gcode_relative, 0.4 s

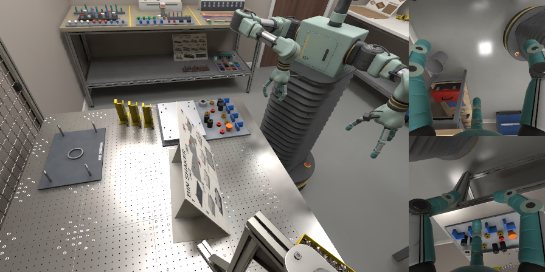R 367 -9 141, 0 0 -100, 95 30 0, 59, tips 0 -38 147, 33 19 147, -33 19 147. L 413 451 214, 0 0 -100, 0 -100 0, 142, tips 0 82 147, 71 -41 147, -71 -41 147. Base. Camera 1299 499 767, -49 -53 -69, -77 64 6

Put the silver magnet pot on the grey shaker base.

T1 G91 G1 X0.0 Y0.0 Z0.0 A0.0 B0.0 C0.0 S59.7
T2 G91 G1 X0.0 Y-0.3 Z0.1
M100 (base) 3.0 -129.2 10.6
